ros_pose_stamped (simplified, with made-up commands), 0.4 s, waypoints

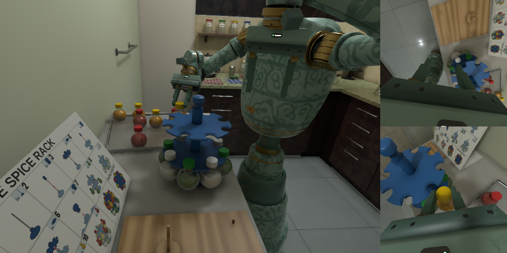R 490 22 234, 45 60 -66, 80 -60 1, 35. L 422 403 391, 1 0 -100, 75 -67 1, 60. Base. Camera 738 778 510, -33 -84 -42, -94 34 4
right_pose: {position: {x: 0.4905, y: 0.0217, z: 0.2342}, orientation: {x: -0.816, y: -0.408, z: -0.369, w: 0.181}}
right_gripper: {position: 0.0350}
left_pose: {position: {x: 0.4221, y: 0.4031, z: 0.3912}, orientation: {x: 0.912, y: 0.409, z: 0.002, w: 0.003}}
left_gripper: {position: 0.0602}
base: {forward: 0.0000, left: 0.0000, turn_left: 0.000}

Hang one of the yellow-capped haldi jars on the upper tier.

right_pose: {position: {x: 0.4864, y: 0.0292, z: 0.2409}, orientation: {x: -0.809, y: -0.417, z: -0.368, w: 0.189}}
right_gripper: {position: 0.0253}
left_pose: {position: {x: 0.4221, y: 0.4028, z: 0.3906}, orientation: {x: 0.912, y: 0.409, z: 0.002, w: 0.004}}
base: {forward: 0.0000, left: 0.0003, turn_left: 0.000}
